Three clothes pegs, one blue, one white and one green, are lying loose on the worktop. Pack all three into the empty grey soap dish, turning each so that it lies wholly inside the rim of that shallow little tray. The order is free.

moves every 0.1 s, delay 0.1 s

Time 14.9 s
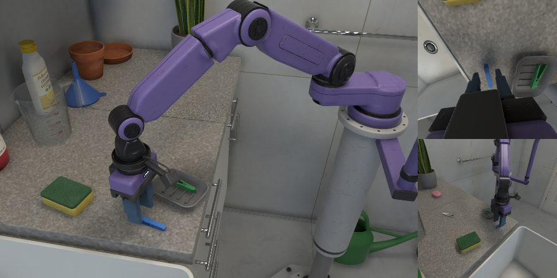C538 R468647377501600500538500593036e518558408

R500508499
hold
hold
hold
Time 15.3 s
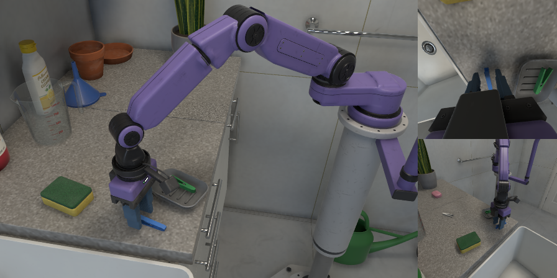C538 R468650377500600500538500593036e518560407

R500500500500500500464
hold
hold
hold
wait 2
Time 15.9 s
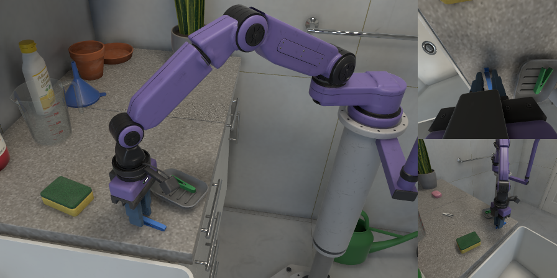C538 R468650377500600500538500593009e518560407

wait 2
R500499501498500501500
R500498501494500503500
R500498500487500505500
R501499499481500507500
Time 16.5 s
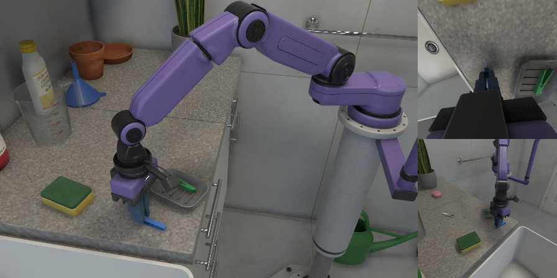C538 R468650377498600496537505593009e518558409

R501499500478499508500
R500499501478500508500e506495532
R499499502480500508500e506504534
R500500501481500508500e507510531
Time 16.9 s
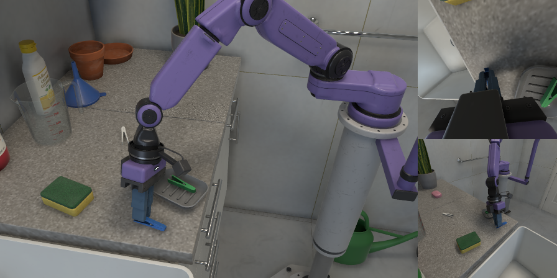C538 R468649377485591462534541585009e521553425

R501501501481500507500e509515529
R500501501483500507500
R500500500485500506500
R500501499489500505500
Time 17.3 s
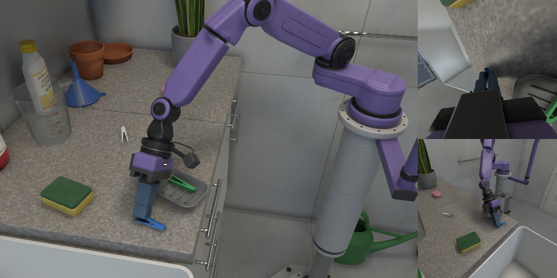C538 R468650378476578442529562572009e524559434

R500500500494500503500
hold
R500500500
hold
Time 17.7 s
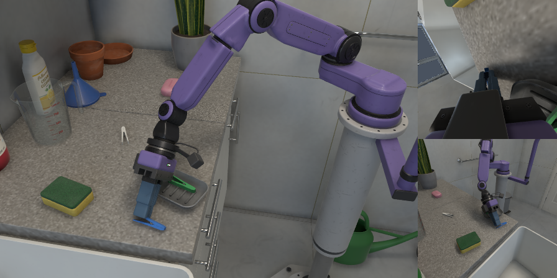C538 R468650378473570434526571565009e527563438

R499500500500500500510
R500500500500500500506
R500500500
hold
R500500501
R501500503
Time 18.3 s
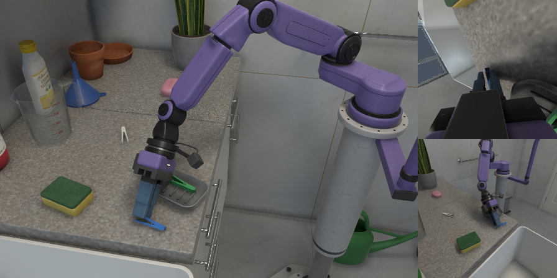C538 R468650378473570434526571565015e526563438

R502499505501500499500
R503498506
R503495504505500498500
R503491501512500495500
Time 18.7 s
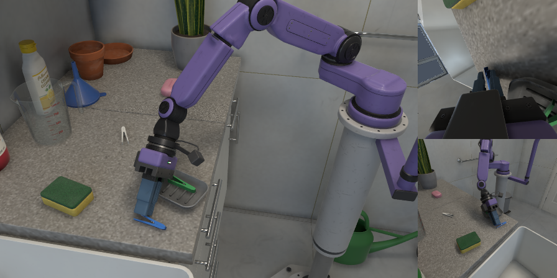C538 R469649379474571435527570566015e527562439

R505490497516499493500
R506492495517500493500
R507494493518500493500
R509495493519500492500
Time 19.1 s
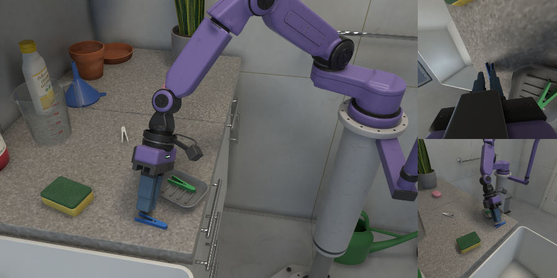C538 R470645379481585451532552579015e525551430

R510497493521500491500
R510498493523500491500
R508500494523500492500
R507501495520500493500
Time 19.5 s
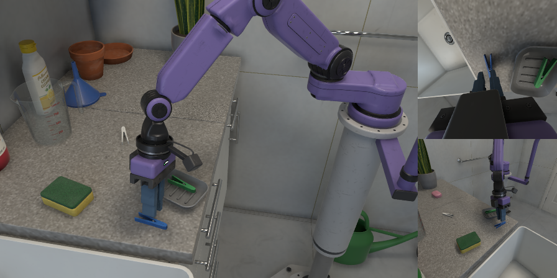C538 R475644376493598480536521591015e525548416

R504500497513501496500
R501500499
hold
R500500500
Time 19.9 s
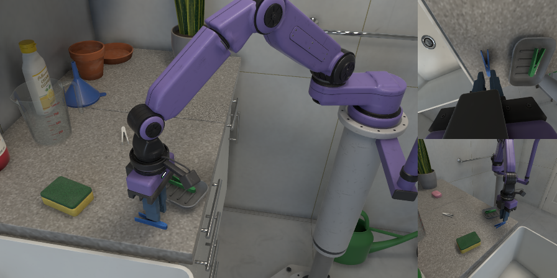C538 R477644374500600500538500593015e524552407

R500500500500500500519
R501503500
R502507500500502500500
R502511500
R501514500
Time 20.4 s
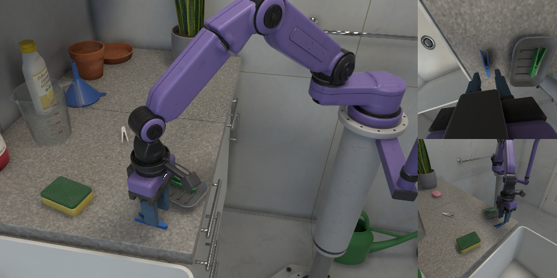C538 R477645374500600500539500592034e524552407

R500515500
R500513500
R500508500
hold
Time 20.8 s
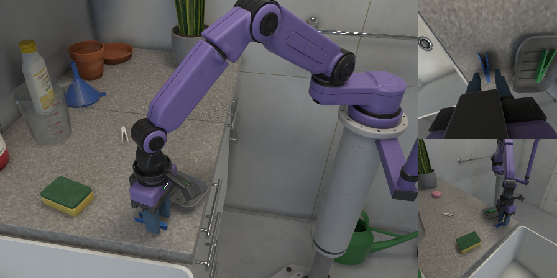C538 R477651374500600500540500592034e522555406

hold
R500500500500500500466
hold
hold
hold
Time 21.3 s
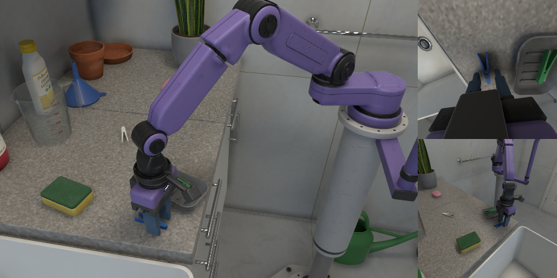C538 R477652374500600500540500592029e522555406

hold
hold
R500499500
R500494500
R500488500
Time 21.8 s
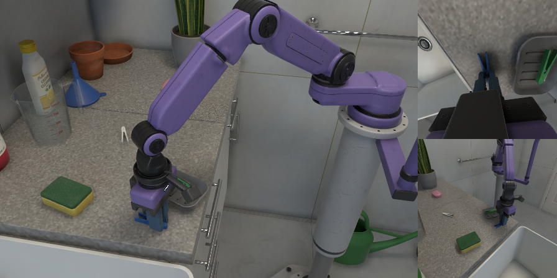C538 R477652374500600500540500592011e522555406

R500482501
R502477503500501499500
R507476514500504499500
R513477526500506500500
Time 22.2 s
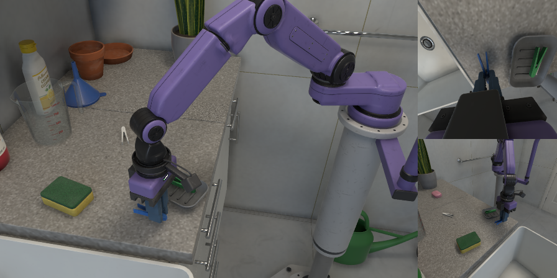C538 R478644375500600500540500592011e524551407

R517488531500508500500
R518502531500508500500
R515510526500506500500
R510511517500504500500
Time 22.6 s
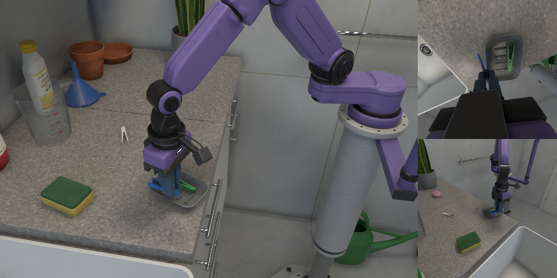C538 R485640389500600500551500586011e530541418

R505508508
hold
hold
hold
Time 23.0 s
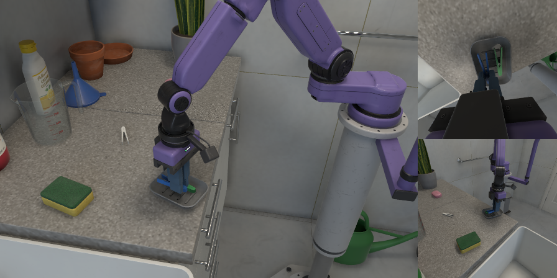C538 R487643392500600500553500585011e530541419

R500509500
R500517500500499500500
R500516500
R500511500
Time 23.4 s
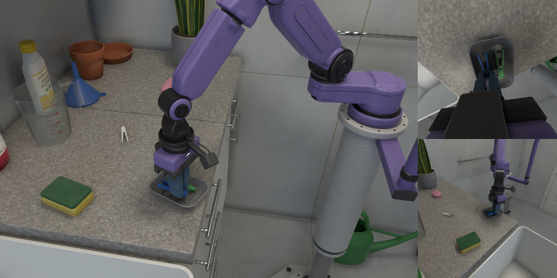C538 R487648392500600500552500585011e528543417

R500506500
hold
R500500500
hold
R500500500500500500510
R500500500500500500506
hold
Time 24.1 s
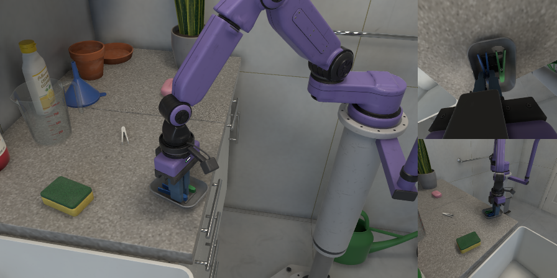C538 R487650392500600500552500585011e527544417

hold
hold
hold
R500499500
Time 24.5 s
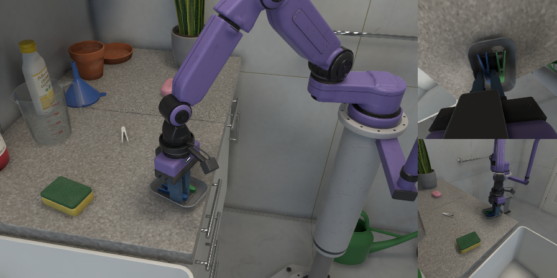C538 R487650392500600500552500585017e527544417

R500492500
R499485501
R496481506500502500500
R491479513500504500500
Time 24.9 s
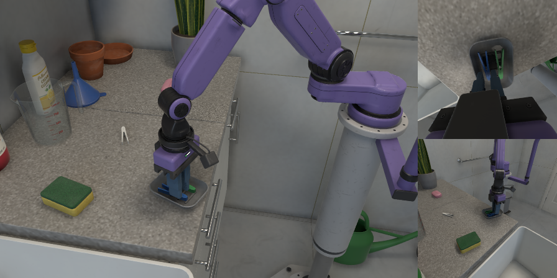C538 R487645393500600500552500585017e528542418

R483482525500508499500
R475487537500513499500e492501526
R471493543500515500500e488505528
R471498543500516500500
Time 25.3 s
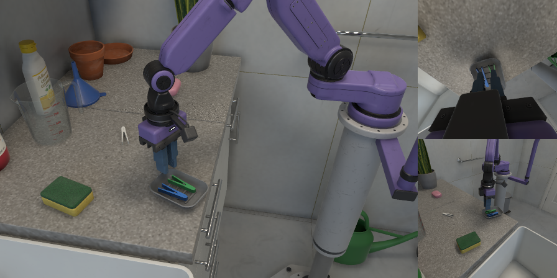C538 R478638406500600500565500576017e528540426

R471499543500516500500
R470500544501515500500
R470500543501515500500
R470501544500516501500
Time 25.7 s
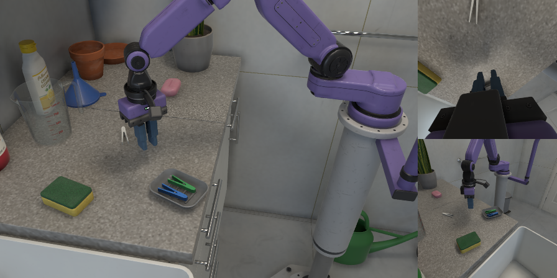C538 R463638427501600500583499556017e519546439

R470501544500516501500
R471502542500515500500
R472505540500514500500
R475507536501513501500
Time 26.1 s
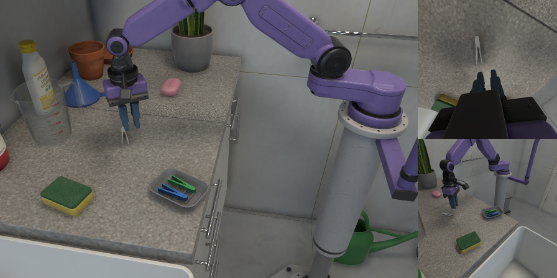C538 R450639446501600499594500535017e512555449

R481507528501510501500
R487506519500505500500
R493503509500502500500
R498501502
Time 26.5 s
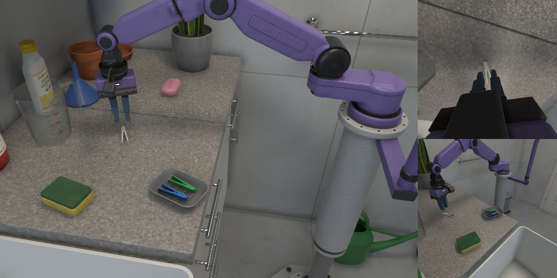C538 R444641455501600500597499526017e508562453

hold
hold
R499514500500499500517
R499526500
R500525500
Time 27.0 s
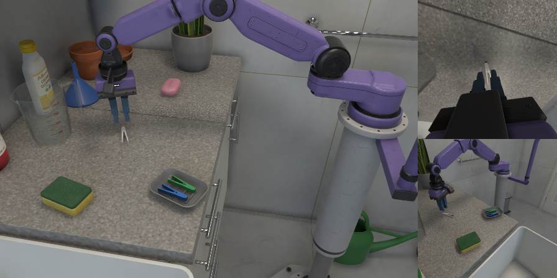C538 R444646455501600500596499526017e507565453

R500517500
R500509500
hold
hold
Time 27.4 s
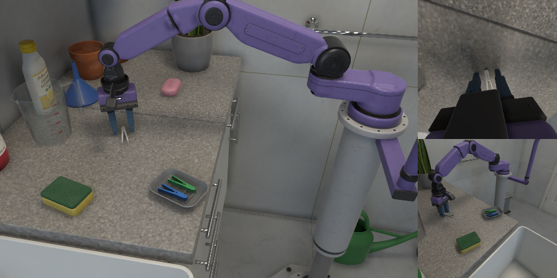C538 R444652455500600500596500526034e506568453

hold
hold
hold
R500500500500500500466
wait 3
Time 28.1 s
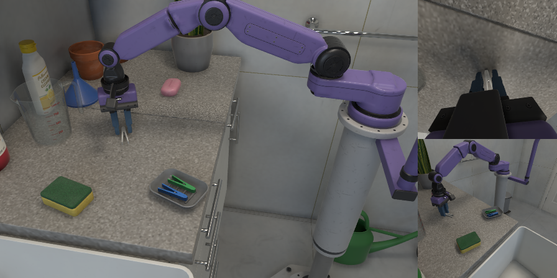C538 R444652455500600500596500526011e506568453

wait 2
R500496500
R500490500
R502483497500499500500
R505477493500498500500
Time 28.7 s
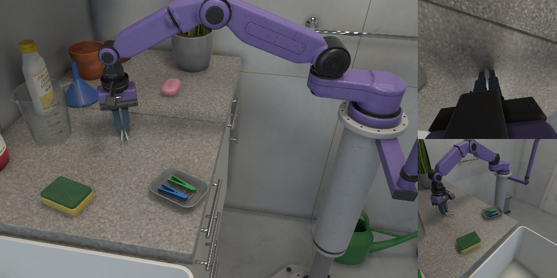C538 R444650455500600500596500526011e506566453

R512475482500494500500
R523478468500488500500
R530485457500483500500
R532493454500482499500
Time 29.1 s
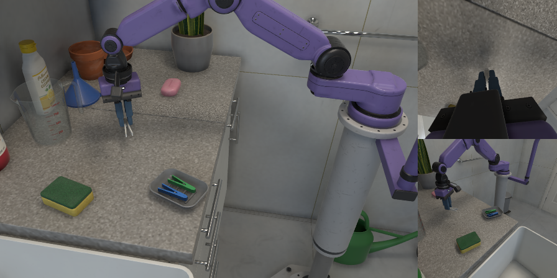C538 R450640447500600500593500536011e512555449

R533498453500482499500
R534499453500482500500
R533500454500481500500
R533501454500481499500e517490479
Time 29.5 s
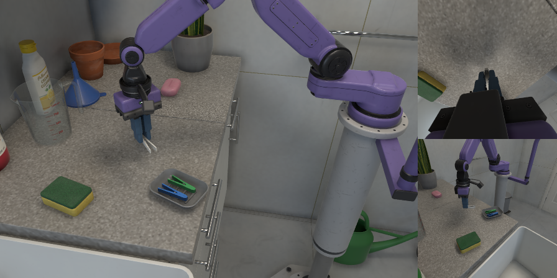C538 R464638426500600500580500561011e520545438

R532504455499483499500
R529508459499484500500
R525509465500487500500
R518508475500492499500
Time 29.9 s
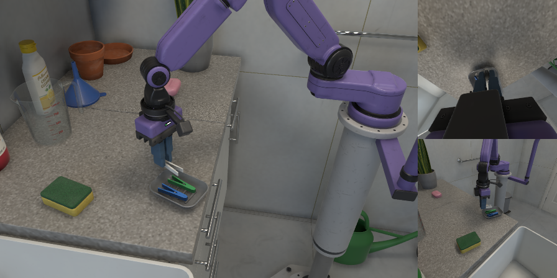C538 R478640406500600500560500580011e527541428

R511506485500495499500
R504503494
hold
hold
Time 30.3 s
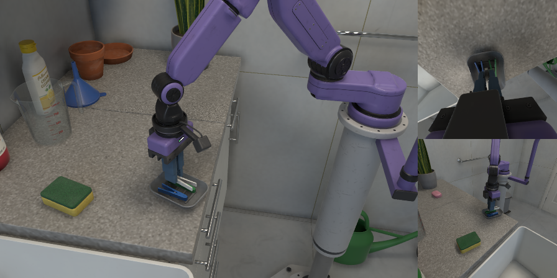C538 R484642399500600500553499585011e528541423

hold
R500508500500501500500
R500515500
R500514500500501500500
R500509500
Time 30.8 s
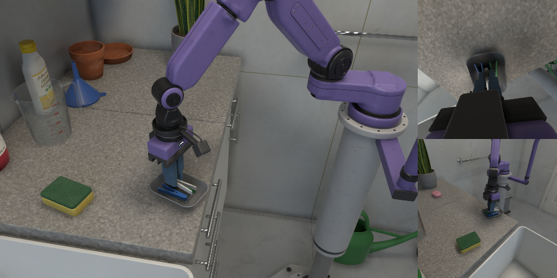C538 R484646399501600500553499585011e527543422

R500505500
hold
R500500500
hold
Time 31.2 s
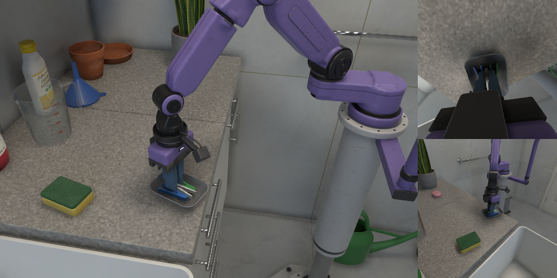C538 R484648399500600500554500584011e526544422

R500500500500500500525
hold
hold
hold
R500499500
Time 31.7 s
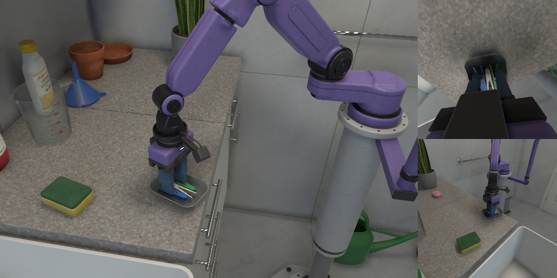C538 R484648399500600500554500584036e526544422

R500491500
R500481500
R500469500
R500458500
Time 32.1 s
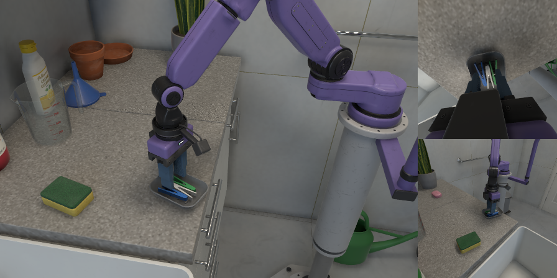C538 R484642399500600500554500584036e528542423

R500453500
R500455500
R500465501
R500477500
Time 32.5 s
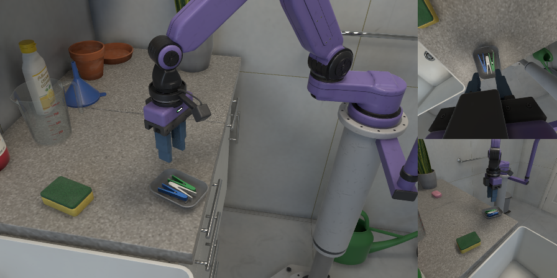C538 R484622399500600500554500584036e535534427

R500489500
hold
hold
hold
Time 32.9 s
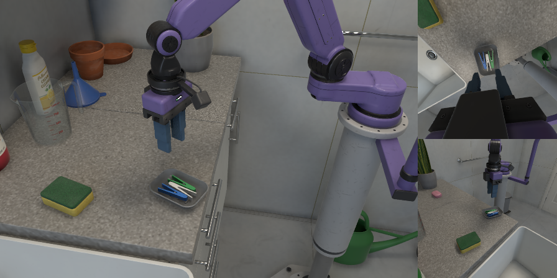C538 R484618399500600500554500584036e537532428

hold
hold
hold
hold
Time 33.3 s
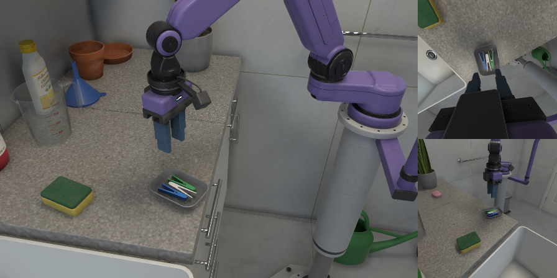C538 R484618399500600500554500584036e537532428

hold
hold
hold
hold
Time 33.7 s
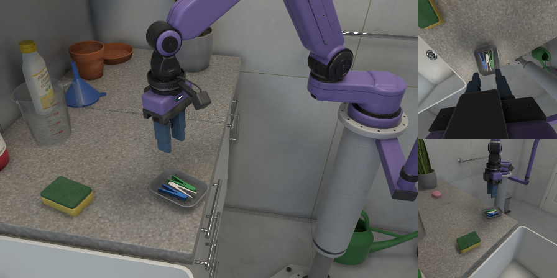C538 R484618399500600500554500584036e537532428

done
